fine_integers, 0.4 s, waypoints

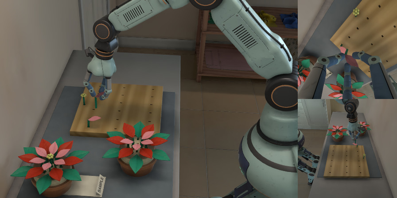R 560 -115 166, 16 4 -99, -95 -25 -17, 23, tips 0 -16 148, 19 12 147, -18 11 147. Base. Camera 318 1021 976, 5 -81 -59, -100 -7 2
56004,-11487,16583,-23762,18414,-1591,2344,0,-1568,14761,1907,1162,14678,-1821,1075,14667,0,0,0

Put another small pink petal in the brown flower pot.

49508,-4944,20583,-27734,10864,-950,1949,0,-1639,14758,1590,1138,14580,-1527,1017,14581,-57,27,-1
